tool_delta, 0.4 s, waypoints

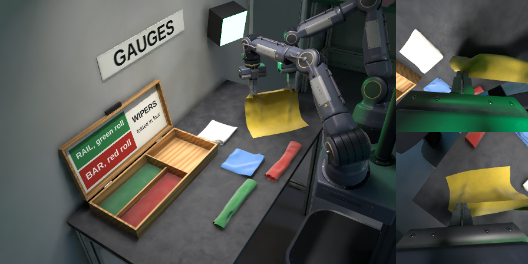R 361 895 1446, 3 98 -18, -98 0 -19, 2. L 187 897 1414, 3 98 -19, 98 1 19, 2. Base. Camera 1068, -4 62 79, 100 7 0

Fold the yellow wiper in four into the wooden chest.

R447498561500491500499 L554500563500510500498 B500500500
